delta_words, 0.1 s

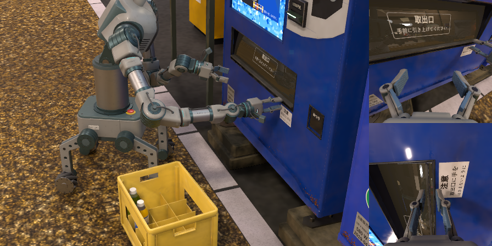R 382 974 1921, 94 -1 34, 0 100 1, 24. L 194 954 2167, 96 25 -10, -10 0 -100, 96. Base. Camera 1561, 0 48 87, 100 1 0

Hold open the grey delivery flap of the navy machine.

R right 1 up 1 L right 0 B500500500
